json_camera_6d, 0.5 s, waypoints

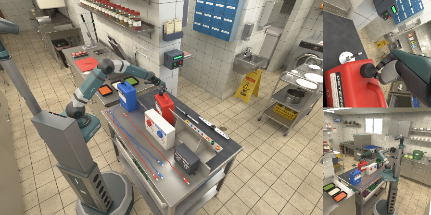R 18 -125 1501, 25 84 49, 56 -54 64, 0, tips 10 44 121, 16 56 125, 7 43 71. Base. Camera 1138, 1 -77 -64
{"arm": {"position": [0.018, -0.125, 1.501], "rotation": [-0.793, -0.115, 0.598, 0.557, -0.535, 0.635], "gripper": 0.000, "thumb": [0.010, 0.044, 0.121], "index": [0.016, 0.056, 0.125], "middle": [0.007, 0.043, 0.071]}, "base": [0.000, 0.000, 0.000]}

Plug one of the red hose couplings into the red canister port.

{"arm": {"position": [0.020, -0.124, 1.505], "rotation": [-0.792, -0.115, 0.599, 0.561, -0.523, 0.642], "gripper": 0.000, "thumb": [0.017, 0.064, 0.114], "index": [0.020, 0.031, 0.113], "middle": [0.007, 0.044, 0.071]}, "base": [0.000, 0.000, 0.001]}
